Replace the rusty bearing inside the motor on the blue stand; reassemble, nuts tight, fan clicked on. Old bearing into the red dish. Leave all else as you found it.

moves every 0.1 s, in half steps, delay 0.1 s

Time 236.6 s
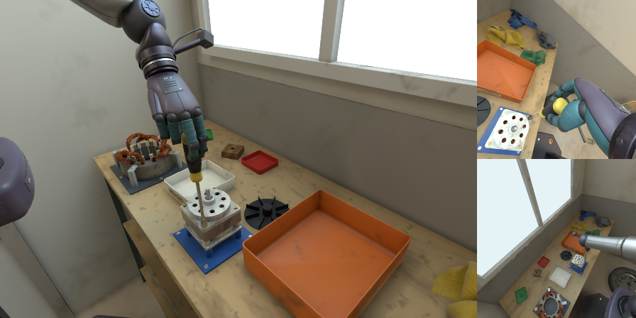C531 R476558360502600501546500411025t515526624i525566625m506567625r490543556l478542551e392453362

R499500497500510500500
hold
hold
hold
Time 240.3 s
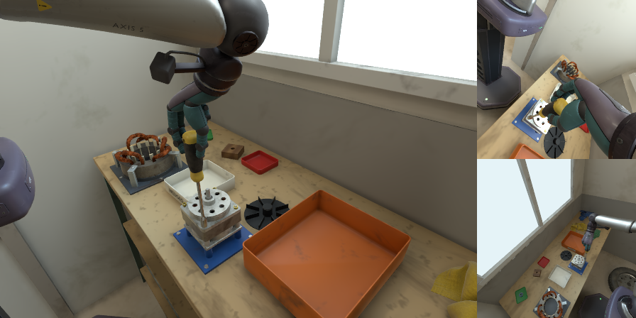C531 R476558361499600499424500565025t515526624i524566625m505566625r490543556l478542551e423485310

hold
hold
hold
hold
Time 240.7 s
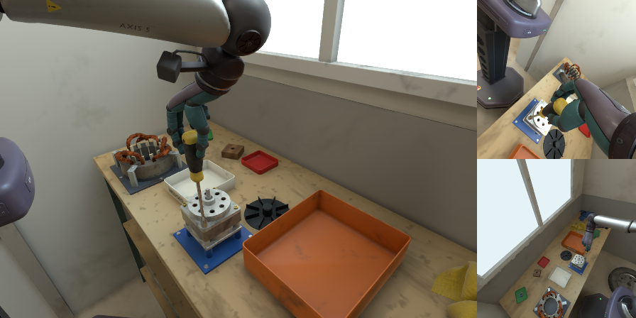C531 R476559361499600498422500563025t515526624i524566625m505566625r490543556l478542551e424485311

hold
R495498502
hold
hold
Rt501528490m501488495
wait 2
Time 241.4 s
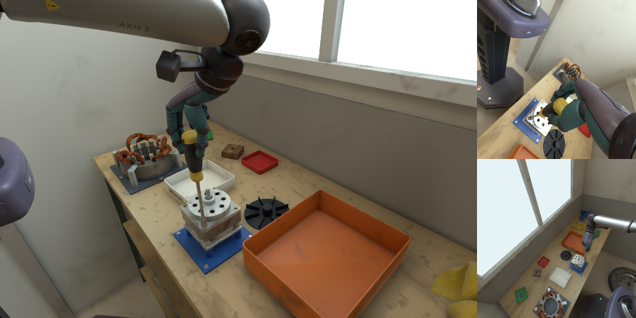C531 R476559361499600498422500563025t515526624i524566625m506566625r490543556l478542551e424485311

hold
R497500501t503525492i498486496m499488496
Rt502512497i499494498m499494498
Rt500499500i500501500m500501500
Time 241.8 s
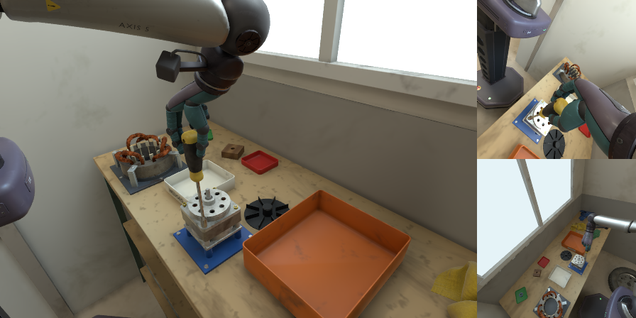C531 R476559361499600498422500563025t513526624i524565625m507567625r490543556l478542551e424485311

Rt500497500i500503500m500502500
Rt500496500i500505500m501504500
Rt501491500i499510500m500510500r500499502l500499501
Rt501493500m500508500r500498506l501498506
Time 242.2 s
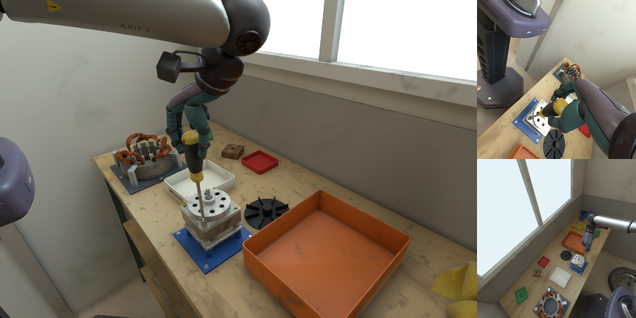C531 R476559361499600498422500563033t513523624i524570625m507571625r490543556l478542551e424485311

Rt502496500i500505500m499504500r500499504l500499504
Ri500501500r500497504l500499503
R496498498499518497500r500498504l500500502
R496496500496544494500
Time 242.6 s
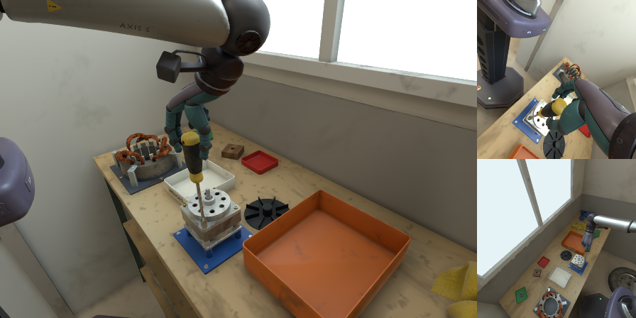C531 R476559361499600498422500563045t515517624i524576625m506577625r490540561l478540555e424485311

R496494500493582490500
R496492500492616490500r500500502l501500502
R497494501492640490500
R499498502489654491500r500501502
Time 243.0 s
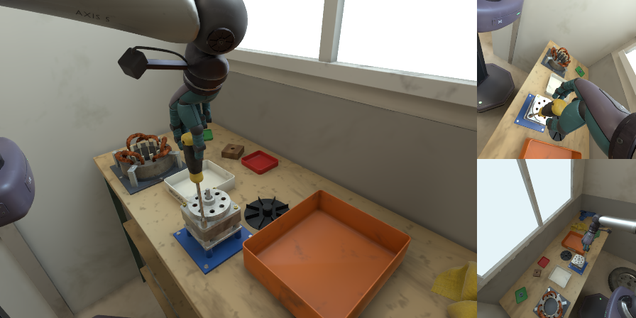C531 R476558361502600494454506588045t515517624i524576625m506576625r490539565l478540558e416479309

R501500503487660494500l500500501
R502502501487662499500
R503500499488660501500l500499501
R503500497488656501500
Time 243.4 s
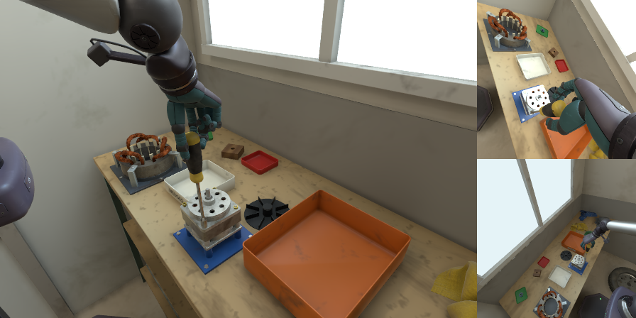C531 R476558361496599487533513594045t515517624i524576625m506576625r490540566l478540559e400464317

R503498497490646502500
R503496497492634503500
R503494497494624504500
R503494497495620506500
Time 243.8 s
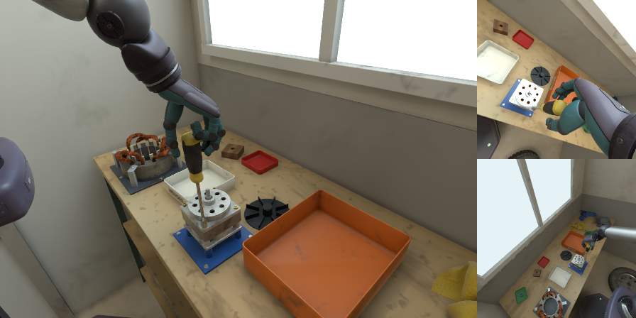C531 R476559361483598489587520545045t515517624i524576625m506576625r490540566l478539560e390454336

R503496497497622507500
R502496495499626508500
R503496493499636508500e521504545
R501496492499648511500
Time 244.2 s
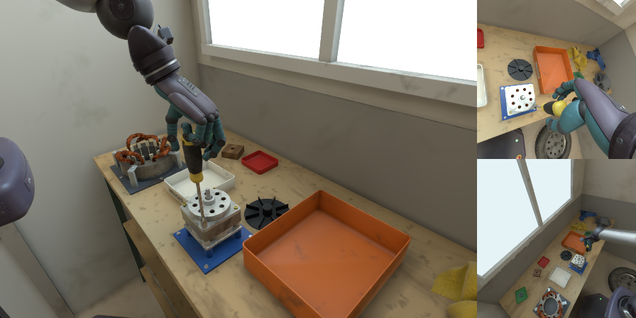C531 R476559361475597502596525485045t515517624i524576625m506576625r490540566l478539560e389452348

R500498491504656511500
R498500490507662510500
R493500490507662508500
R491500491510662507500
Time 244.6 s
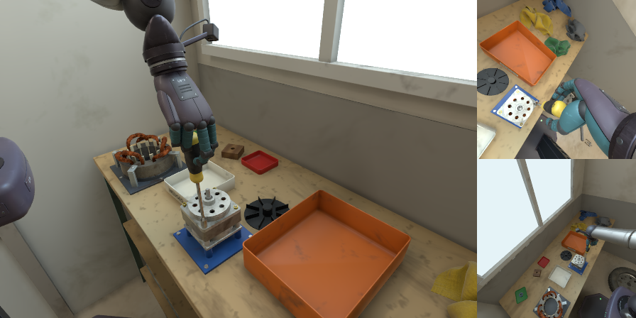C531 R476558361480595523555531422045t515517624i524576625m506576625r490540566l478539560e394454354

R490500493511662505500e542516515
R489500495512662503500e535514509
R488500497513662500500e526510505
R487500499512662497500e515506505
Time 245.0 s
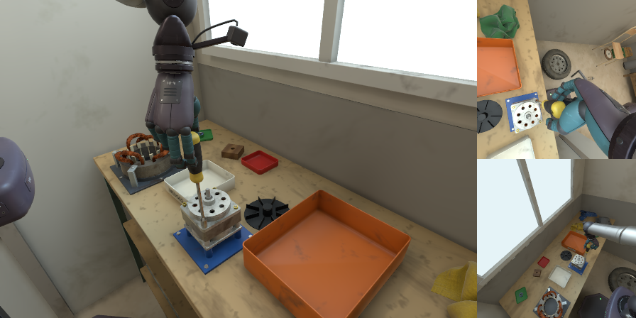C531 R476558360504593537479537409045t515517624i524576625m506576625r490540566l478539560e400456357

R486502502511662494500
R487506505510656492500
R489508506510638492500
R490508507509612491500
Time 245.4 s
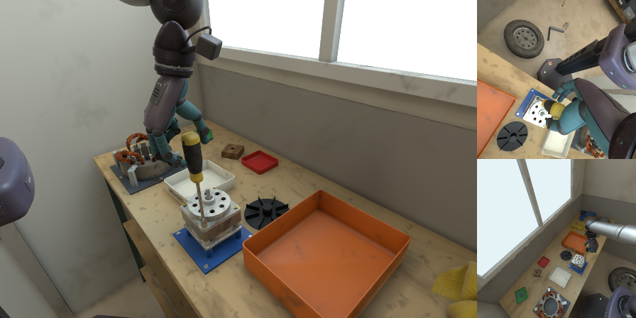C531 R476559361535590525421543456045t515517624i524576625m506576625r490540566l478539560e402457358

R492504503506574492500
R496502500
hold
hold
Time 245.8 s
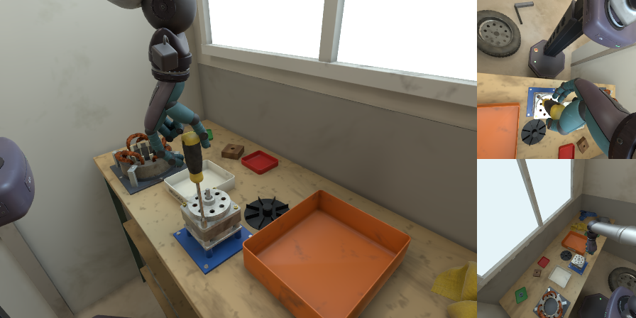C531 R475560361546588512412547492045t515517624i524576625m506576625r490540566l478539560e401456359

hold
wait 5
Rt500505500i500495500m500495500
hold
Ri500495500m500495500
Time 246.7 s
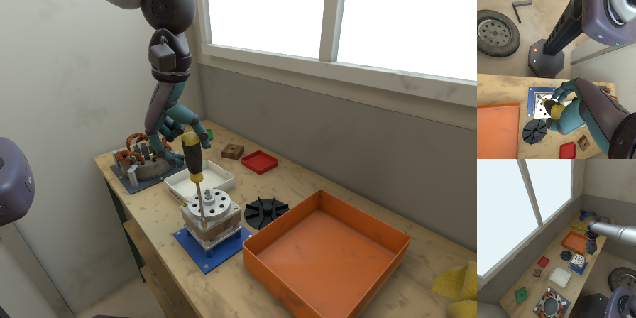C531 R475560361546588511412547493043t515518624i524575625m506575625r490540566l478539560e400456359

Rt500504500i500495500m500495500
Rt500499500i500495500m500499500
Rt500503499i500498499m500498499
Rt501510498i499496499m500496498r500500497l501501498
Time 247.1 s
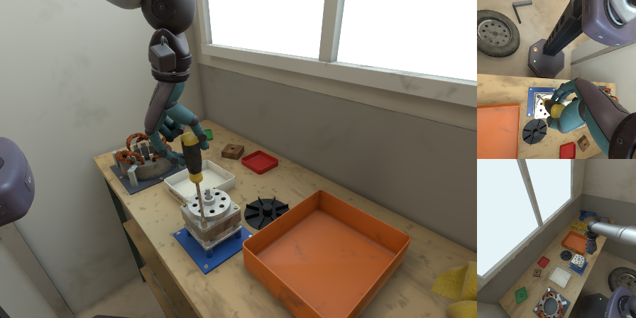C531 R475560361546588511412547493035t515521624i524570626m506571626r490540566l478539560e401456359

R499498497t501517496i499494498m500493497
Rt501514498m500493498r500500497l501501497
Ri499492499m500491498r500500497
R499498497500494500500i499491498m500490497r500500497l500500498
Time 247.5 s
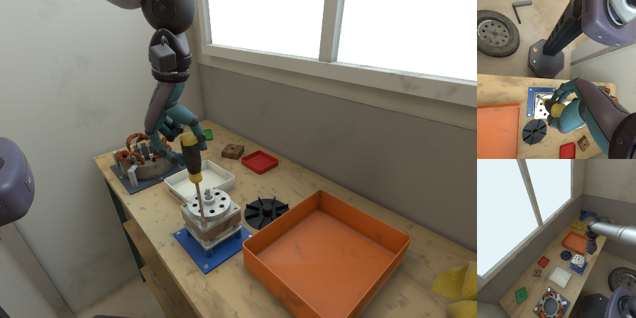C531 R475560361546588511412547493032t516524623i524571625m506572625r490540564l479540557e401456359

R500500496500470500500t500513497i499490498r500500497l500500498
R501500494501440498500t500514497r500500497l500500498
R504500491501400498500i499491498l500501498
R505498489501368498500r500501497l500501498
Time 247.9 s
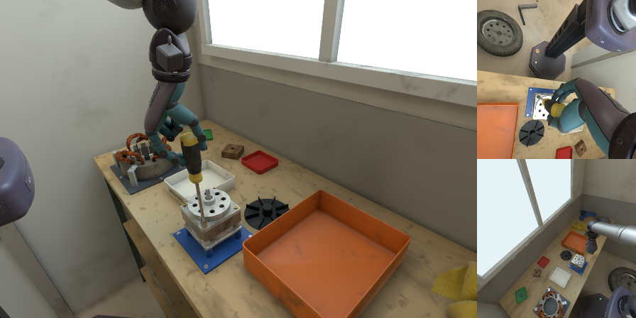C531 R475560360544588516413546483032t516524624i524570625m506571625r490540560l479540555e401456358

R509500489501346498500
R510500492501336498500r500501498l500501498
R513500495501332498500
R512500499501330498500
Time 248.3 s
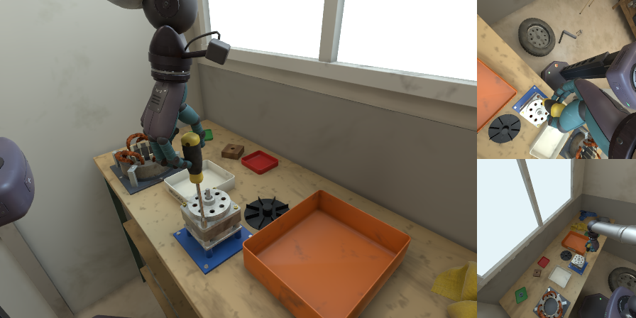C531 R476560360522588542446547430032t516524624i524570625m506571625r490541558l478541552e401456357

R513500501501330498500t499514497r500501499l500500499
R511500505501330498500e500500471
R509500509501330498500
R508500510503330499500
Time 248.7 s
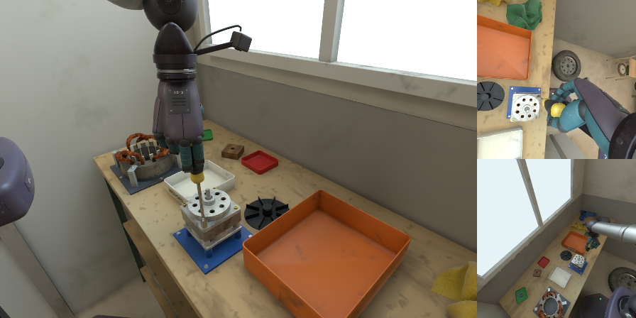C531 R477560360482588544519547414032t516524624i524570625m506571625r490542556l478542551e401456354

R506500511502330501500
R503500512502330501500
R498500514502332501500
R494500513502332501500e502504452
